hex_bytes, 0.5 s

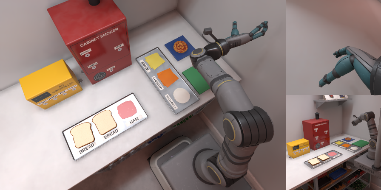R 389 464 472, 54 -4 84, 75 -43 -50, 81, tips 13 -10 103, 18 89 104, 3 90 105. Base. Camera 871, -1 93 38, 100 1 0

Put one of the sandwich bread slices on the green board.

80080180A8008008003808008008007C48017FF813584676800800800
